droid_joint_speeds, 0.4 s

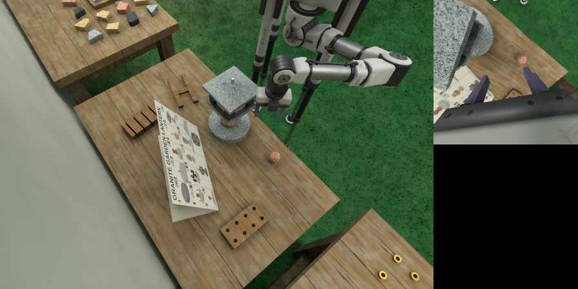R joints -66 100 74 129 -108 -96 97, 595 1 287, 0 0 -100, -32 95 0, 74. Torso joints 632. Base. Camera 1147 32 1042, -43 -18 -89, -39 92 0

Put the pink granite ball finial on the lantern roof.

[-0.26, -0.25, 0.39, -0.10, 0.45, 0.13, 0.43, 0.33, -0.001, 0.000, 0.000, 0.000]
